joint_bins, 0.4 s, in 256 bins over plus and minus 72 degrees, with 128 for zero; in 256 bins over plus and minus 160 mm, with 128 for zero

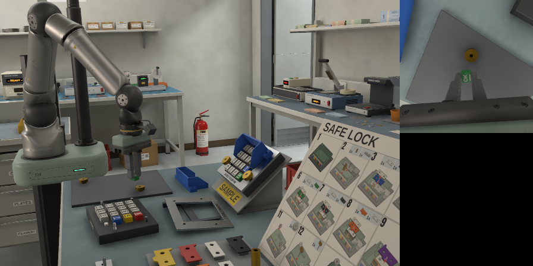R joints -11 31 29 110 -21 44 17, 436 270 52, 0 0 -100, 58 -82 0, 17. Torso joints 501. Base. Camera 1634 119 428, -94 28 -21, 29 96 -3

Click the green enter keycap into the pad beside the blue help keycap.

134 139 121 102 132 142 124 19 128 128 128 128
